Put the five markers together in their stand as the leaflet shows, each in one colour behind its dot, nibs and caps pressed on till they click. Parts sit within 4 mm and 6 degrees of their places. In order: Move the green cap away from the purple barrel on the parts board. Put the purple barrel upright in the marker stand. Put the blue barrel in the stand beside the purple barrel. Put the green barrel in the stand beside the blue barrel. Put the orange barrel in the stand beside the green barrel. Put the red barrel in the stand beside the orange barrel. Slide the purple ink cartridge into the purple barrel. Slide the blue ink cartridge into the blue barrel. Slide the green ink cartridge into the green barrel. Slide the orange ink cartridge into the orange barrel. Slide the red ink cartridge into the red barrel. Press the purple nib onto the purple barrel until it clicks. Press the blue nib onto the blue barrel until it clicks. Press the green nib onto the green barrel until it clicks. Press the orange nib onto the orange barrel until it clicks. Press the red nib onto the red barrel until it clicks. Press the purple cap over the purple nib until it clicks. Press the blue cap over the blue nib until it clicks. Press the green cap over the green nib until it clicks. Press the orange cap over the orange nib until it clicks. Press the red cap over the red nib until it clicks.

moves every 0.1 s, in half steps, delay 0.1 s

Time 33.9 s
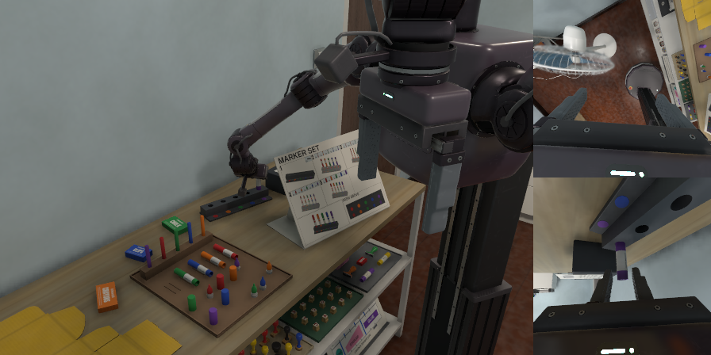C526 R493685633520561577403499526030e535588579 L534559358500600500467500594110e609493370

R444480411489534539500
R431494393485544549500
R427504383483548553500
R432510379483550556500
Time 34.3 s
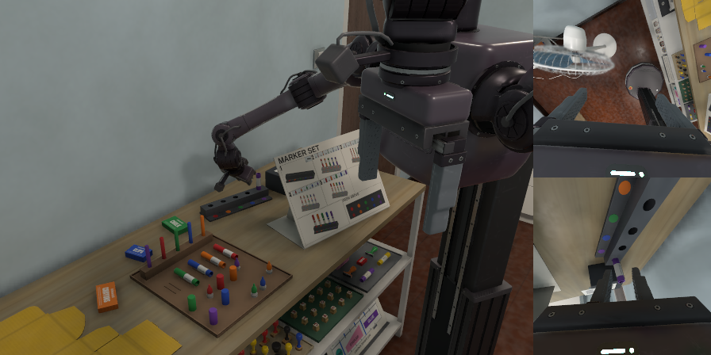C526 R480683614519573565417476551030e532590577 L534559357500600500467500594110e609493370

R439512378483552556500
R445512375481552557500
R452512371483552559500
R458512369483552559500
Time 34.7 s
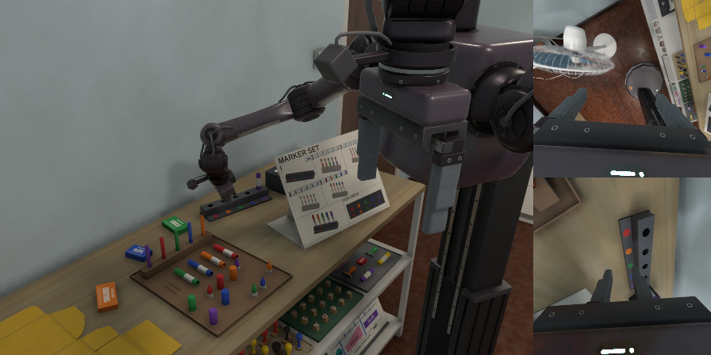C526 R466686586506587549459457581030e531598571 L534559358500600500467500594110e609493370

R462514368483550559500
R469514367483550559500e529534482
R478512367481550557500e529530485
R485512366481550557500
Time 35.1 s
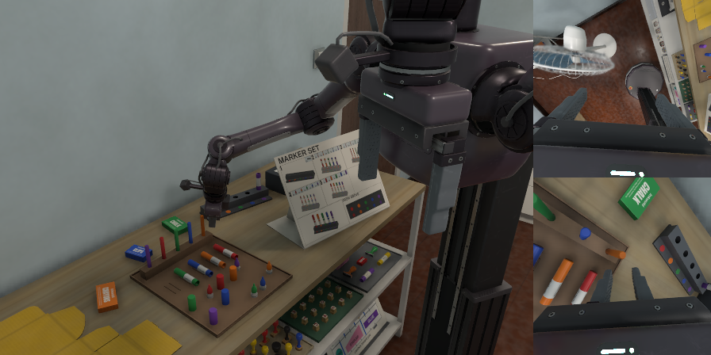C526 R458689557484590539513462592030e537606566 L534559357500600500467500594110e609493370

R492514368483548559500
R500516374484546554500
R505518386485542549500
R506524417488528535500
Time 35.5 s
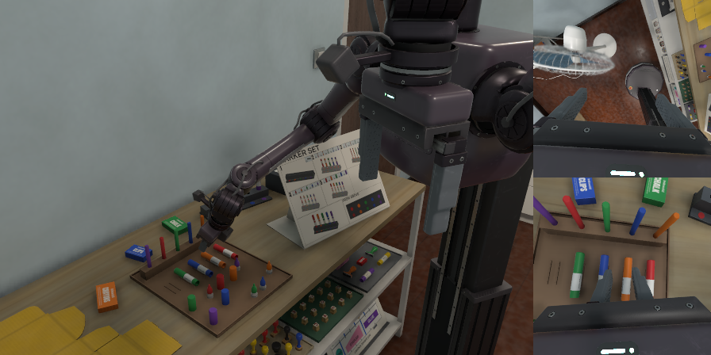C526 R456692529462584538557488582030e540611563 L534559357500600500467500594110e609493370

R505528455495516521500
R502518485498506510500
hold
R503500503
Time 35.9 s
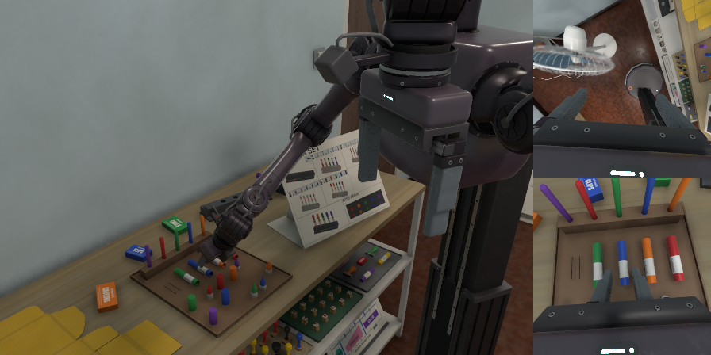C526 R457697519455580540566500575030e535611558 L534559357500600500467500594110e609493370

hold
hold
hold
hold
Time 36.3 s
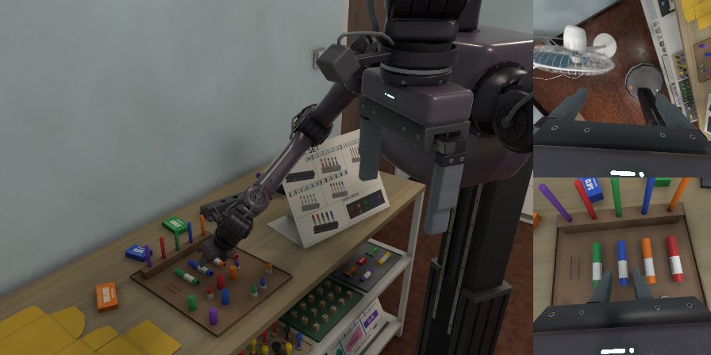C526 R457697519455580540566500575030e535611558 L534559357500600500467500594110e609493370

hold
hold
R501514504
R503530506
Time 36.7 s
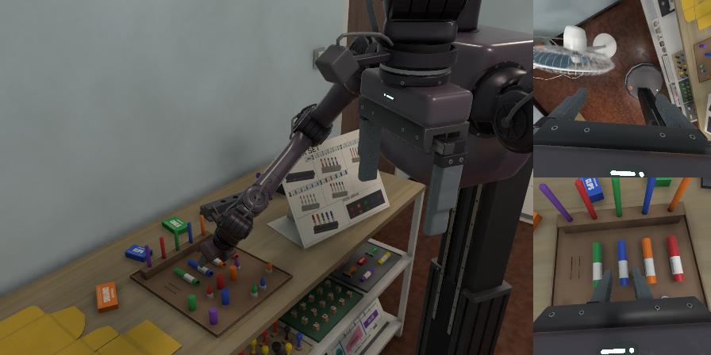C526 R457698520455580540566500575030e535611558 L534559357500600500467500594110e609493370

R501534501
R500534500e485504481
R503526500
R503514500501500501469
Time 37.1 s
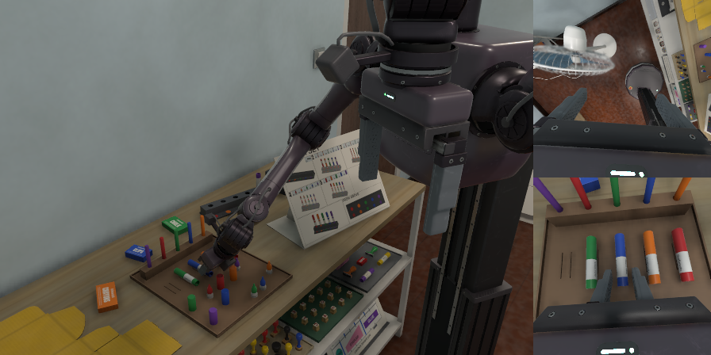C526 R457705520455580540566500575030e533612555 L534559357500600500467500594110e609493370

R503506500
hold
hold
hold
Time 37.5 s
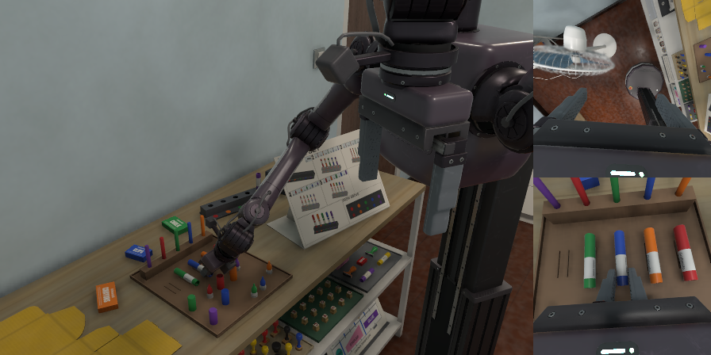C526 R457707520454579540566500575017e532613554 L534559357500600500467500594110e609493370

hold
R501496501
R501476501
R501452501
R497424508500498497500
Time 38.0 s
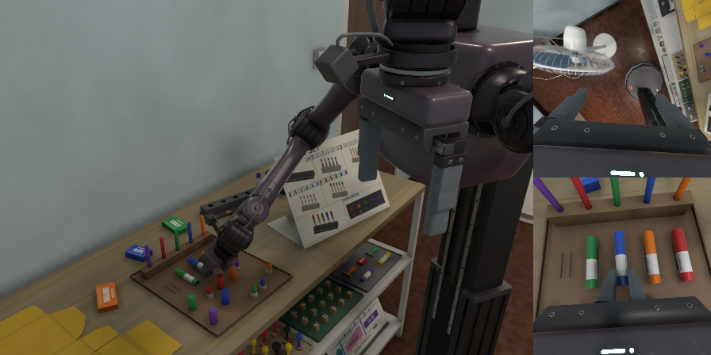C526 R457701520454579540566500575016e533611557 L534559357500600500467500594110e609493370

R489404518502494493500
R477396534505488488500
R467398551510482481500
R458410570511476474500
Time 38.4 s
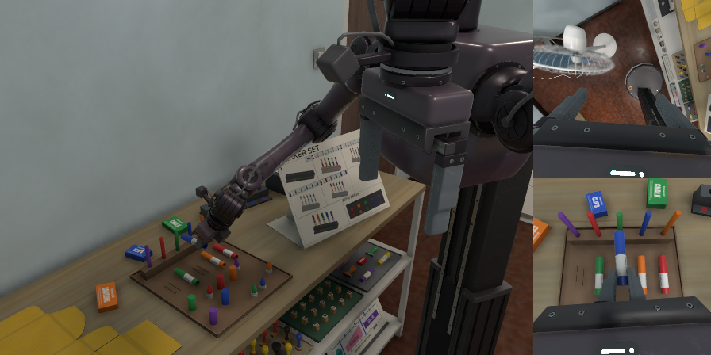C526 R452680527458582539558491581016e541611562 L534559357500600500467500594110e609493370

R453424585515472468500
R455440597516466461500e470516457
R457452605516462458500e445500463
R465464614518458454500
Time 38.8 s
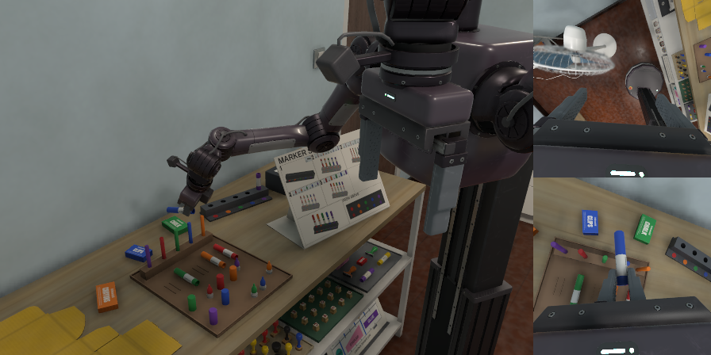C526 R441666548472588539530469590016e537615554 L534559357500600500467500594110e609493370

R476474618521454452500
R490482624523450447500
R504490628523448445500
R523498624523448445500
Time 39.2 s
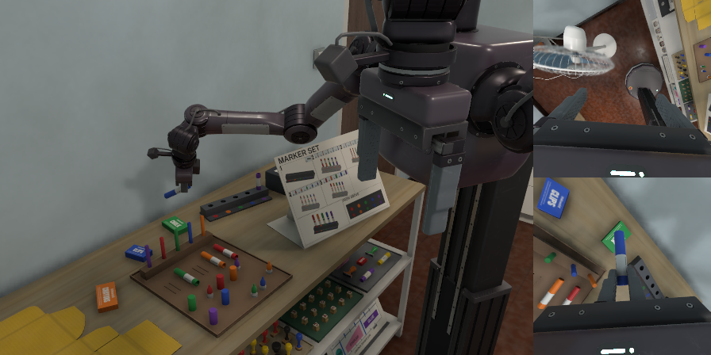C526 R438663571489589545486454588016e526608555 L534559357500600500467500594110e609493370

R540506623523448445500
R557512618521448446500
R569514610521450449500
R580518598521452452500
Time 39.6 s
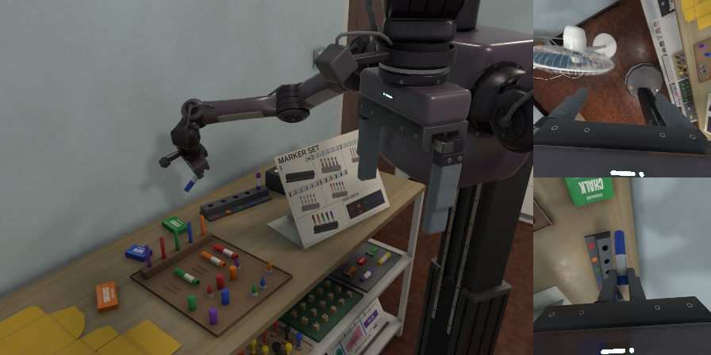C526 R449666601506580560431460560016e523594567 L534559358500600500467500594110e609493370

R587520591520454453500
R593524583518456454500
R596526575516460458500
R597526563515464463500
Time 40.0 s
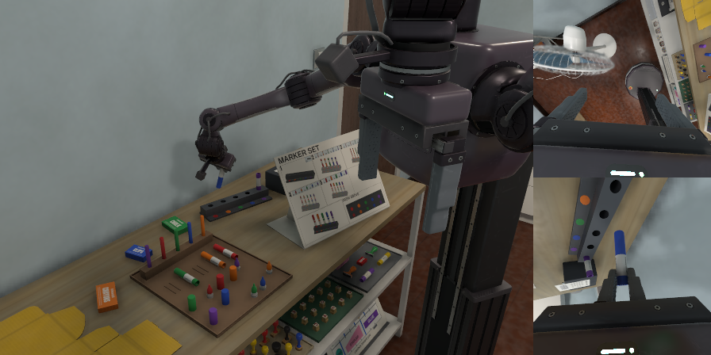C526 R466671618509569572407480531016e529590575 L534559358500600500467500594110e609493370

R591526553512470468500
R565528536510480478500
R537526520505488488500
R517514507
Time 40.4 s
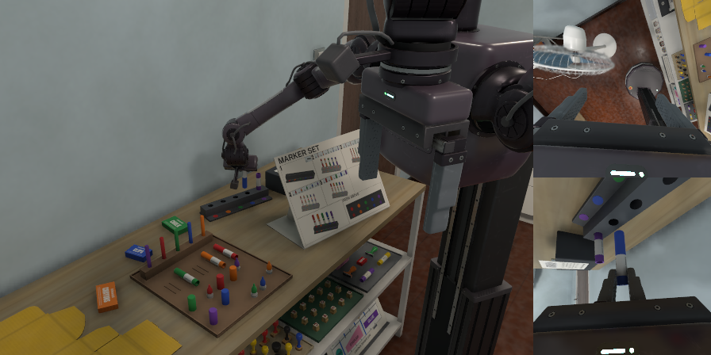C526 R483677629508560579401499511016e536584582 L534559358500600500467500594110e609493370

R506502500
hold
hold
R504498499
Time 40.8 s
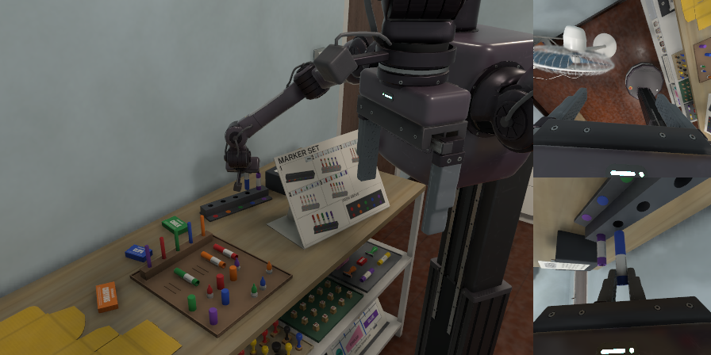C526 R484679629507560579400500509016e537584582 L534559358500600500467500594110e609493370

hold
R503498497
R504498496
hold
